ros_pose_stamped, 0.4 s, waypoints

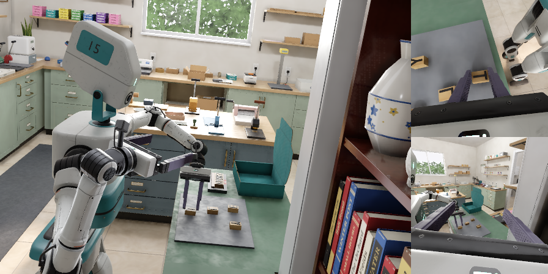R 330 -317 1330, 47 88 -7, 87 -48 -13, 128. L 389 223 902, -1 -60 -80, -100 3 0, 44. Base. Camera 449 -1414 1704, -2 96 -29, 99 5 10
right_pose: {position: {x: 0.3302, y: -0.3169, z: 1.3297}, orientation: {x: -0.651, y: -0.333, z: -0.561, w: 0.388}}
right_gripper: {position: 0.1280}
left_pose: {position: {x: 0.3890, y: 0.2227, z: 0.9020}, orientation: {x: 0.662, y: -0.679, z: 0.222, w: 0.228}}
left_gripper: {position: 0.0439}
base: {forward: 0.0000, left: 0.0000, turn_left: 0.000}

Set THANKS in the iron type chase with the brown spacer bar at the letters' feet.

right_pose: {position: {x: 0.3303, y: -0.3167, z: 1.3295}, orientation: {x: -0.651, y: -0.333, z: -0.561, w: 0.388}}
left_pose: {position: {x: 0.3898, y: 0.2254, z: 0.9253}, orientation: {x: 0.678, y: -0.663, z: 0.228, w: 0.223}}
left_gripper: {position: 0.0359}
